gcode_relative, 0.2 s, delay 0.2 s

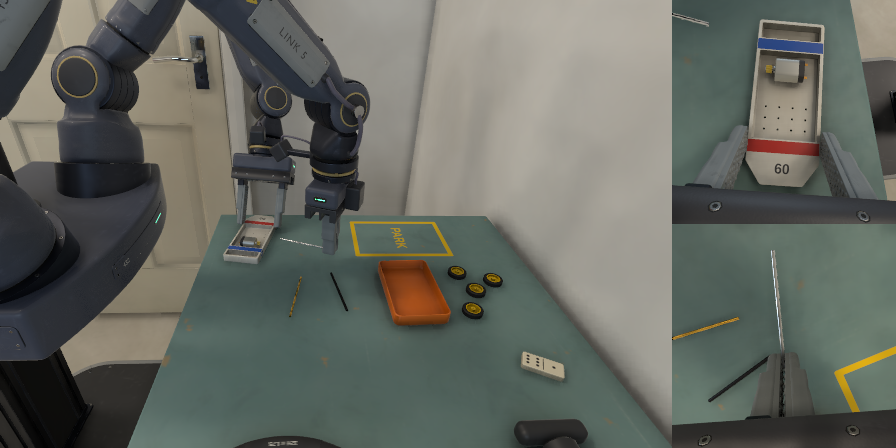R 489 -55 47, -1 -1 -100, 36 93 -1, 2. L 361 73 20, -9 -49 -87, -98 18 0, 60. Camera 452 -576 390, 7 86 -50, 100 -6 4

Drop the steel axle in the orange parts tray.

T1 G91 G1 X20.0 Y-16.4 Z3.9 A0.0 B0.1 C-8.0 S0.3
T2 G91 G1 X0.0 Y0.0 Z0.0 A0.0 B0.0 C0.0 S49.8
